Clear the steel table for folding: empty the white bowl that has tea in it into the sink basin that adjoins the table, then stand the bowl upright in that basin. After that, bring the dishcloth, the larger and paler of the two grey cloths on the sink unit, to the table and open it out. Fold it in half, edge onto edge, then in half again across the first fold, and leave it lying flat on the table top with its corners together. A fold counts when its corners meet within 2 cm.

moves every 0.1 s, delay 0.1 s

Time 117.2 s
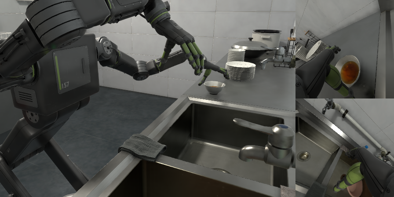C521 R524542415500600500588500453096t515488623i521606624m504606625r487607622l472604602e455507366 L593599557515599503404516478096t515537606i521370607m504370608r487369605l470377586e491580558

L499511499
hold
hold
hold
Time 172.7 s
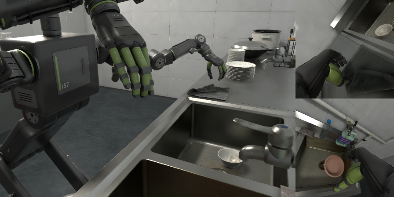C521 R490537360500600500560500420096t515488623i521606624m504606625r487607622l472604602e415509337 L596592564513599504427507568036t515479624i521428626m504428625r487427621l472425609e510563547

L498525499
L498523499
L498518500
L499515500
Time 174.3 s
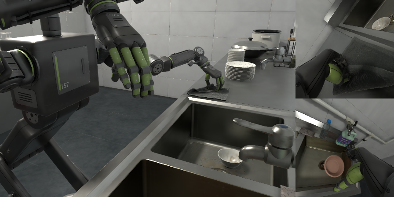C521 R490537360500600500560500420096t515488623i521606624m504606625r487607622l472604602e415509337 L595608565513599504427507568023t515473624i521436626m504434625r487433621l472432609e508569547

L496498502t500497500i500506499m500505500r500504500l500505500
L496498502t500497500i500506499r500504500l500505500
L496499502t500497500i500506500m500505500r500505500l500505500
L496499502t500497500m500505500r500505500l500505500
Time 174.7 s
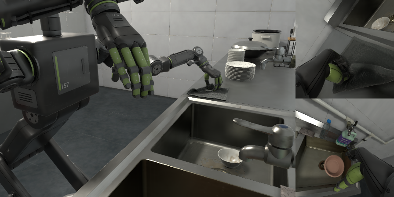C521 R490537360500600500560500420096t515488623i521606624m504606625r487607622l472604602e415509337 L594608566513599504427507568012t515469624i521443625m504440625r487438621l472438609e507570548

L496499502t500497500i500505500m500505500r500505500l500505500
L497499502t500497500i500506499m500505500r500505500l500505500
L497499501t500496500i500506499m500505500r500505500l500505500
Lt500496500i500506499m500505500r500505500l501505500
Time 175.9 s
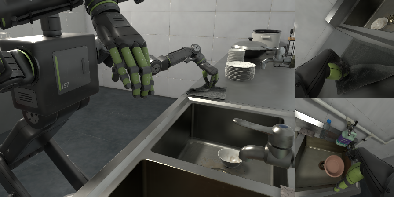C521 R490537360500600500560500420096t515488623i521606624m504606625r487607622l472604602e415509337 L591604570513599505427507568000t514460624i520453625m505451626r487453622l473451609e505569550

L496492503
L498496501t508463477
hold
Lt509467479i497519489
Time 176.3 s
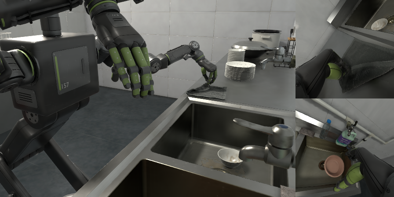C521 R490536360500600500560500420096t515488623i521606624m504606625r487607622l472604602e415509337 L590601572514599504427507568000t512452621i521456623m503451626r487453622l473451609e505568552

hold
hold
L498498500t503507503i500494502m501498499r500497500l500496500
hold
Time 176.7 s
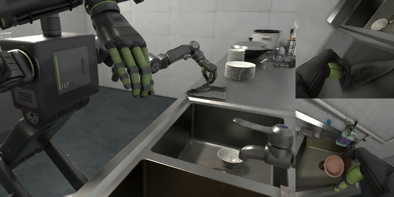C521 R490537360500600500560500420096t515488623i521606624m504606625r487607622l472604602e415509337 L590601572513599504427507568000t512452621i521456623m503451626r487453622l473451609e505568552

L498498500
Lt506481492i498511495m502507496
Lt506478489i498513494m501509496
Lt504487494i500509496m500506497
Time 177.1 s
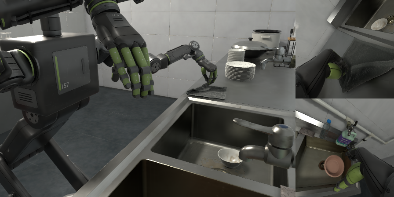C521 R490537360500600500560500420096t515488623i521606624m504606625r487607622l472604602e415509337 L590601572513599504427507568000t512452622i521451625m504448626r487450622l473447609e505568552

Lt504498498i503502499m500504497
Lt504506501i504497502m501502499
Li502497501
L498498499i501498501
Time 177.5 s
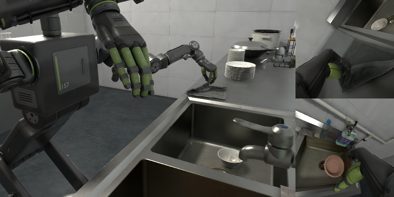C521 R490537360500600500560500420096t515488623i521606624m504606625r487607622l472604602e415509337 L590601572513599504427507568000t512452621i522452624m503447626r487450622l473447609e505568552

L496495501499500499500t501503501
L494491504498501497500t501503500m500501499
L491487508497501495500i500498501
L488484510497501493500
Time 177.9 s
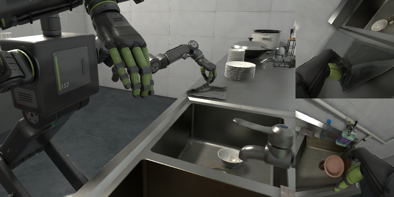C521 R490537360500600500560500420096t515488623i521606624m504606625r487607622l472604602e415509337 L589600573515599503427509568000t512454621i523451625m503448626r487450622l473447609e504569553

L489485509497500494500
L491489506498500496500
L495493503499500498500
hold
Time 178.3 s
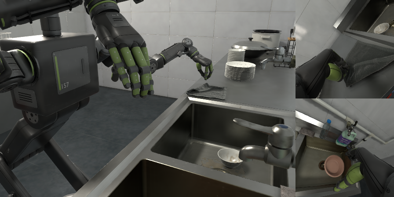C521 R490536360500600500560500420096t515488623i521606624m504606625r487607622l472604602e415509337 L585594576523597499429518568000t513455621i523449626m503448626r487450622l473447609e500571555

Li500501500
Lm500501500
Lt501501501
L501502498500501501500t500505502i501497501m500497500r500496501l499497501
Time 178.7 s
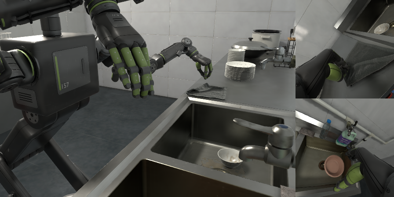C521 R490537360500600500560500420096t515488623i521606624m504606625r487607622l472604602e415509337 L585594576524597498429519568000t513456621i523450626m503449626r487450622l473447609e500571556

L503505496501502502500t500515503i500486502m499486502r500488501l498489501
L505507494502502503500t500523502i501480501m499483501r500484500l499482500
L506508494502502503500t501520501i500484500m501483500r500481500l499483500
L506509494502503503500i499491498m501489498r501488499l501488499
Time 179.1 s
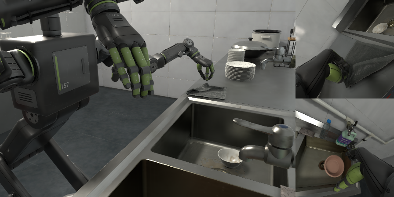C521 R490536360500600500560500420096t515488623i521606624m504606625r487607622l472604602e415509337 L586596576522598499430517569007t513464623i523443627m503441627r487443622l471441610e502569555

L505508494502503503500i498493498r500492500l501494499
L505508494502502503500
L504509495502501502500r500499500
L503511496502501502500t501499501i499499500m501500500
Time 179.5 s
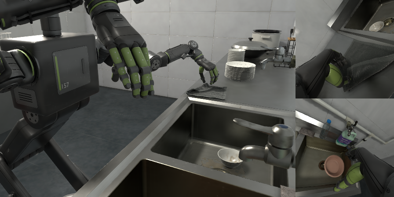C521 R490537360500600500560500420096t515488623i521606624m504606625r487607622l472604602e415509337 L589601573516599501432510573037t514480623i522428626m503427625r487427622l472425609e506565553

L502513496501502502500
L501513497
L500512498501500500500
L499508499
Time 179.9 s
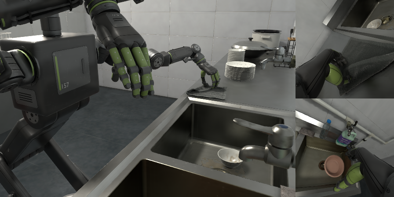C521 R490537360500600500560500420096t515488623i521606624m504606625r487607622l472604602e415509337 L590607572513599502433507574037t515479624i521427626m504427625r488427622l472425609e508562551

hold
hold
hold
L498500500t501497500i500505500m500504500r500504500l500504500
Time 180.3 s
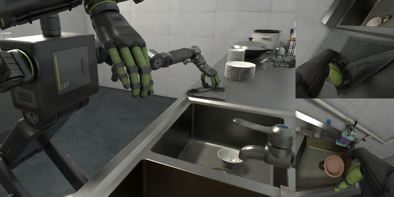C521 R490536360500600500560500420096t515488623i521606624m504606625r487607622l472604602e415509337 L590609572514599503433507574037t515479624i521427626m504427625r488427622l472425609e508563550

L497500501t500495500i500506500m500505500r500505500l500506500
L497500502i500506500m500505500r500505500
L497500502t500496500i500507500m500505500r500505500l500505500
L497500502t500496500i500507500m500505500r500505500l500505500
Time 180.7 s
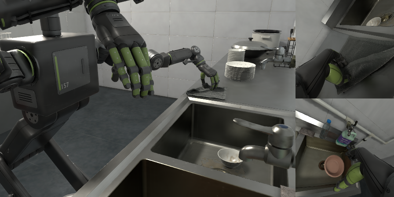C521 R490537360500600500560500420096t515488623i521606624m504606625r487607622l472604602e415509337 L590609572514599503433507574028t515475624i521433626m504431625r488431622l472430609e508563551

L496500502i500507500m500505500r500505500l500505500
Lt500497500i500507499m500505500r500505500l501505500
L497500502t500497500i500507499m500505500r500505500l501505500
L496499502t500497501i500506500m500505500r500505500l500505500
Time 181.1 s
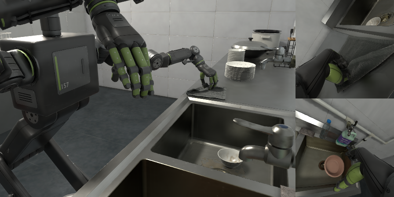C521 R490537360500600500560500420096t515488623i521606624m504606625r487607622l472604602e415509337 L589609573514599503433507574018t515471624i521440626m504436625r488437622l472435609e507563551

L496499502t500497500i500505500m500505500r500505500l500504500
L496500502t500497500i500505500m500505500r500505500l500504500
L496500502t501496500i500506499m500505500r500505500l500505500
L496499502i500507499m500506500r500506500
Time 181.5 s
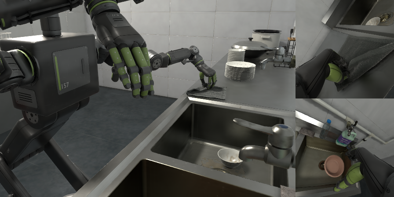C521 R490537360500600500560500420096t515488623i521606624m504606625r487607622l472604602e415509337 L588609574514599503433507574006t514466624i521446626m504443626r488443622l472441609e507564552

L497499502t501496500m500506499r500506500l500505500
Lt501494500m500506499r500506500l500505500
L498500500t500498499i499503499m500506499r500505500l500505500
Lt502482494i498511496m500505498l500504500
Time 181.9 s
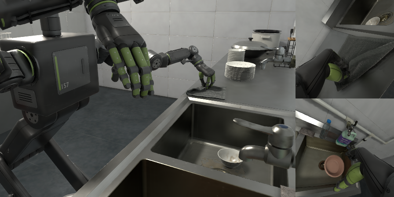C521 R490537360500600500560500420096t515488623i521606624m504606625r487607622l472604602e415509337 L588609575514599503433507574002t514466625i522449626m504448626r487450622l472447609e506564552

L498499500t505466484i497520490m501510494
L497496502t507455475i497527486m501513492
L495491505
L494486507
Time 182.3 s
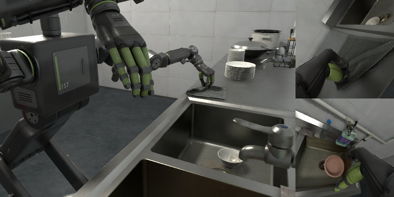C521 R490537360500600500560500420096t515488623i521606624m504606625r487607622l472604602e415509337 L587608575513599503433507574000t515464624i522449626m505449626r487453622l472451609e506564553

L493484508
L493485507
L494488505
L496493503
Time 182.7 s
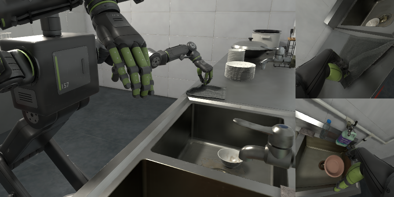C521 R490536360500600500560500420096t515488623i521606624m504606625r487607622l472604602e415509337 L585603579514599503433507574000t515463624i521449626m504450626r488453622l472451609e505562555

hold
hold
hold
L496494501498499496500
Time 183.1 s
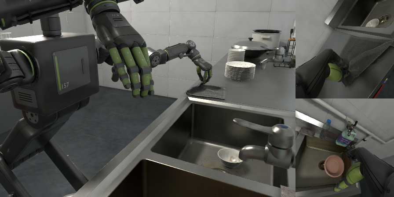C521 R490537360500600500560500420096t515488623i521606624m504606625r487607622l472604602e415509337 L585602580514599503433507574000t515463624i521449626m504450626r488453622l472451609e505561555

L492490504495498492500
L486492509493498489500
L483496513493497488500
L483504515493497489500
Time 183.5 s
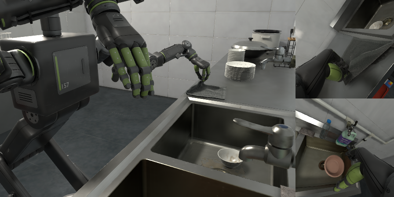C521 R490537360500600501560500420096t515488623i521606624m504606625r487607622l472604602e415509337 L583599581521598499433516572000t515463624i521449626m504450626r488453622l472451609e499568558

L484509515494497491500
L487511513496498494500
L489511510498499496500
L492510508499499497500
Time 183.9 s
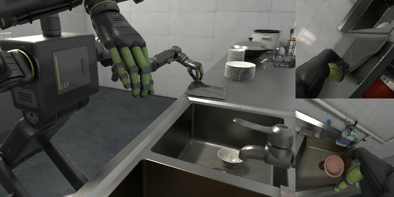C521 R490536360500600500560500420096t515488623i521606624m504606625r487607622l472604602e415509337 L577602588537592490434534567000t515463624i522449626m504450626r488453622l472451609e493575560

L493509506499499498500
hold
L498501500
hold
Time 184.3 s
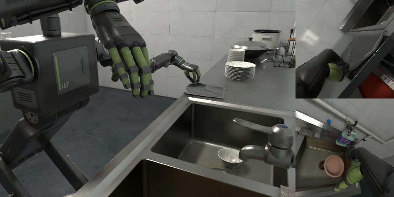C521 R490536360500600500560500420096t515488623i521606624m504606625r487607622l472604602e415509337 L574606591540591489434537565000t515463624i522448626m504450626r488453622l472451609e491576561

hold
hold
hold
Lt506462480i497524488m501510494r500498500l500498500
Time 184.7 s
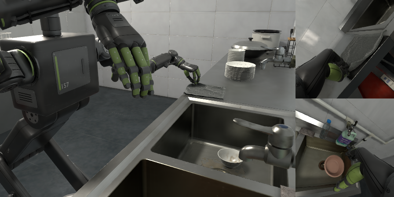C521 R490536360500600500560500420096t515488623i521606624m504606625r487607622l472604602e415509337 L574606591540591489434537565000t515463624i522448626m504450626r488453622l472451609e491576561

Lt503481492i499507496m500498497r499489501l498491501
Lt501505500i500489500m501489499r499477502l499481501
Lt501515501i499483499m501483500r500483500l500479500
Lt501519501i499482498m501483500r501490499l502486499
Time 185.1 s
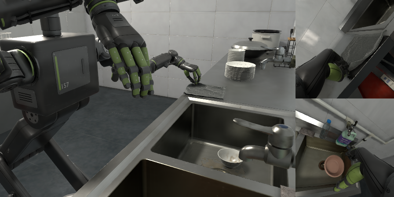C521 R490536360500600500560500420096t515488623i521606624m504606625r487607622l472604602e415509337 L574606591540591489434537565000t514461624i522446626m503447625r487448622l471446610e491576561

Li499487499r501494498l502492499
Lt500505500i500496500m500495500
Lt500499500
Lm500501500
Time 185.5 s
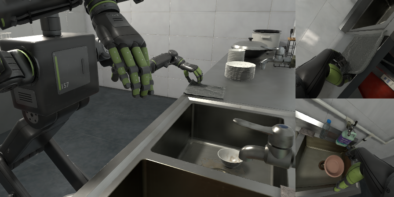C521 R490536360500600500560500420096t515488623i521606624m504606625r487607622l472604602e415509337 L574606591540591489434537565036t515479624i521428625m504429625r488431622l473428609e491576561

Li500501500m500501500
hold
hold
hold
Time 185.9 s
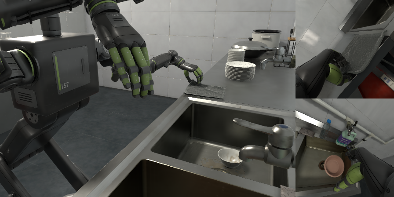C521 R490536360500600500560500420096t515488623i521606624m504606625r487607622l472604602e415509337 L574606591540591489434537565032t515477624i521429625m504430625r488429621l473427609e491576561

hold
hold
hold
hold
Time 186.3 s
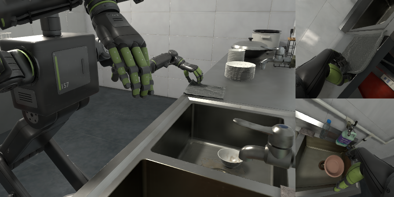C521 R490536360500600500560500420096t515488623i521606624m504606625r487607622l472604602e415509337 L574606591540591489434537565032t516477624i521429625m504430625r488429621l473427609e491576561

hold
L499490500500495503500t499502500i500498500m500498500r500498500l500498500
L499481499500490507500
L502475496499487509500i500499500
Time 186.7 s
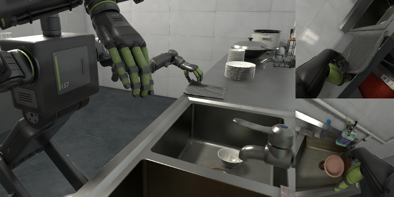C521 R490536360500600500560500420096t515488623i521606624m504606625r487607622l472604602e415509337 L574605591538592490431536564033t515477624i521429625m504429625r488429621l473427609e491577560

L507474491499486510500t500501500
L515474483499485511500
L521475477500485511500
L524475475500485510500
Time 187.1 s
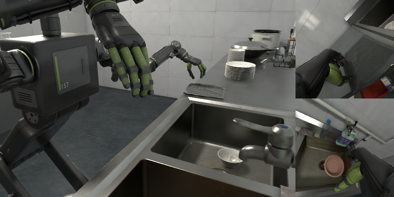C521 R490536360500600500560500420096t515488623i521606624m504606625r487607622l472604602e415509337 L577595587525597496415524547036t515478624i521428625m504428625r488427621l473425609e491578559

L524475474499485510500
L524476473499485511500
L523477475499485510500
L518480480499487508500
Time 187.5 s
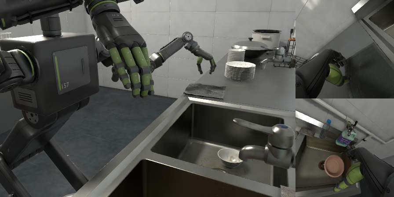C521 R490537360500600500560500420096t515488623i521606624m504606625r487607622l472604602e415509337 L587585576509600500404509527036t515478624i521428625m504428625r488427621l473425609e499570557

L513485486500491505500
L506491492500496503500
hold
hold
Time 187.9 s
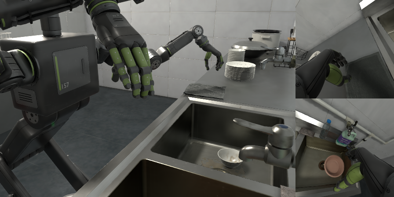C521 R490537360500600500560500420096t515488623i521606624m504606625r487607622l472604602e415509337 L593579570500600500401500513036t515478624i521428625m504428625r488427621l473425609e506563553

L499499500500500499500
hold
L499500499
L499506498500497500500
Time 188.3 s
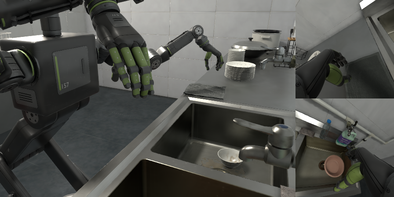C521 R490536360500600500560500420096t515488623i521606624m504606625r487607622l472604602e415509337 L593580570500600500401500513036t515478624i521428625m504428625r488427621l473425609e506563553

L499515497500493499500
L500528495500489499500
L501537493500486499500
L502539493500485499500
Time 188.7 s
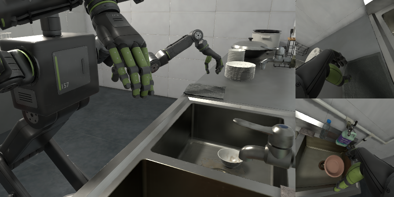C521 R490537360500600500560500420096t515488623i521606624m504606625r487607622l472604602e415509337 L594587569501600500400501504036t515478624i521428625m504428625r488427621l473425609e504569553

L501536494500486498500
L500529495500490499500
L500521497500494499500
L500516498
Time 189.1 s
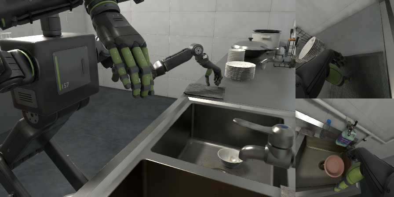C521 R490537360500600501560500420096t515488623i521606624m504606625r487607622l472604602e415509337 L595603567502600500401502484036t515478624i521428625m504428625r488427621l473425609e500580550

L500514499
L506509500
L513505501
L518500501
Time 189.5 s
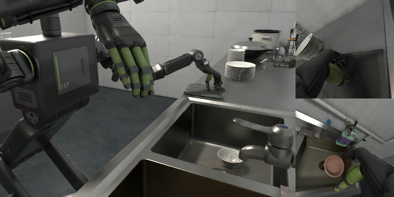C521 R490536360500600500560500420096t515488623i521606624m504606625r487607622l472604602e415509337 L596609566503600500402503482036t515479624i521428625m504428625r488427621l473425609e500582548

L520500501
L521500501
L520498501
L514492500
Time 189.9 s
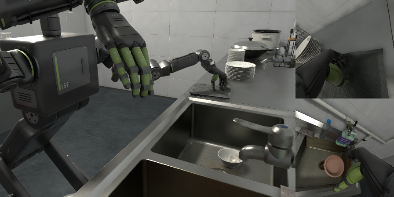C521 R490537360500600500560500420096t515488623i521606624m504606625r487607622l472604602e415509337 L604609567503600500402502482036t515479624i521428625m504428625r488427621l473425609e508574544

L508485500
L503480500
L500481500
L499488500
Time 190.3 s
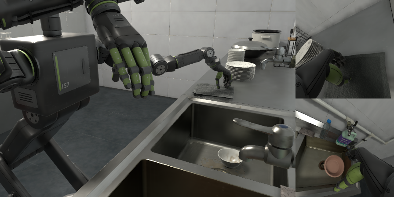C521 R490537360500600500560500420096t515488623i521606624m504606625r487607622l472604602e415509337 L609605567503600500402502482036t515479624i521428625m504428625r488427621l473425609e513567541

L499494500
hold
hold
L496491496501503500500
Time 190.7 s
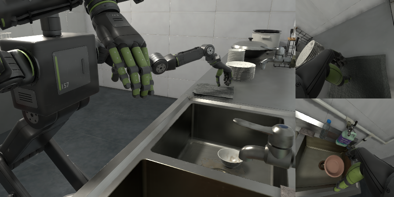C521 R490536360500600500560500420096t515488623i521606624m504606625r487607622l472604602e415509337 L609602567503600500402503482036t515479624i521428625m504428625r488427621l473425609e513566541

L494482491501508500500
L491472487500513501500
L490466485500516501500
L489463483500518501500
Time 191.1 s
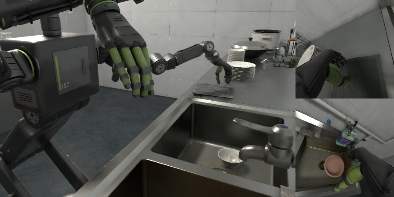C521 R490537360500600500560500420096t515488623i521606624m504606625r487607622l472604602e415509337 L608596564502600501400502493036t515479624i521428625m504428625r488427621l473425609e513566542

L489465483499517502500
L491472487499514501500
L494479491500510501500
L496489495500505501500
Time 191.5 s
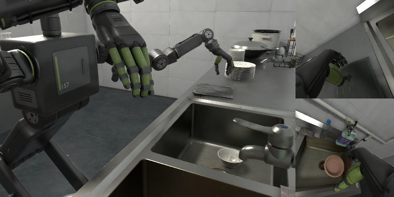C521 R490537360500600500560500420096t515488623i521606624m504606625r487607622l472604602e415509337 L604582558501600500401501517036t515479624i521428625m504428625r488427621l473425609e514561543

L498495498
hold
hold
L500505495500501499500t500499500r500503500l500503500
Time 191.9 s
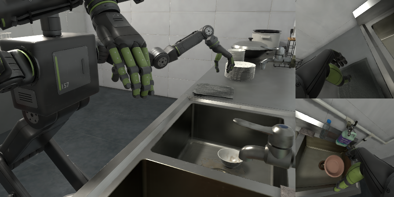C521 R490537360500600500560500420096t515488623i521606624m504606625r487607622l472604602e415509337 L603580556500600500402500521036t515479624i521428625m504428625r488427621l473425609e515559542

L503513489500503499500t501491499i500504500m500502500
L507522482500505500500t500497500i500503500m500503500
L510529477500506499500t501488497i500506499
L511534474500506499500t500501500i501500500m500499500
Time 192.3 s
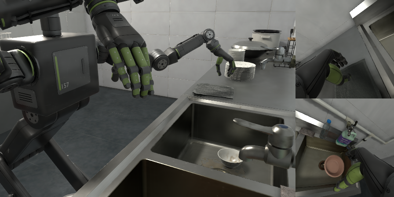C521 R490536360500600500560500420096t515488623i521606624m504606625r487607622l472604602e415509337 L605585552500600500403500525029t515474624i521431625m504429625r488430621l473428609e515562541

L511534474500506499500t500503500i500499500m500501500
L509530479500506499500
L506524484500504499500m500501500
L503518490500502499500
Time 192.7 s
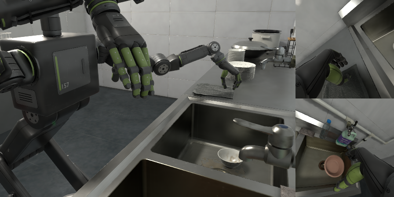C521 R490537360500600500560500420096t515488623i521606624m504606625r487607622l472604602e415509337 L610600542501600500406501534029t515475624i521431625m504431625r488430621l473428609e516566535

L501516495
L500513498500501500500
L499511499
L499505499
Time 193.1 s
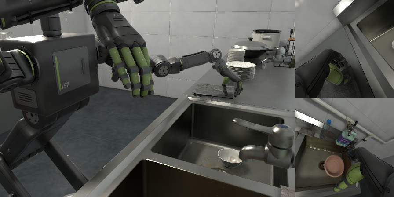C521 R490536360500600500560500420096t515488623i521606624m504606625r487607622l472604602e415509337 L611608539502600499407502536030t515476624i521431625m504431625r488430621l473428609e517567532

hold
hold
L499500500t500500501
hold
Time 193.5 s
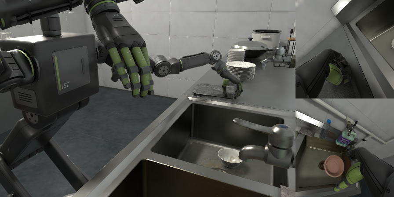C521 R490536360500600500560500420096t515488623i521606624m504606625r487607622l472604602e415509337 L611610539502600500407502537030t515476624i521431625m504431625r488430621l473428609e517567532

hold
L497500500t500495500i500504500m500504500r500505500l500505500
L496500501t500494500
L495500501i500504500m500504500r500505500l500505500
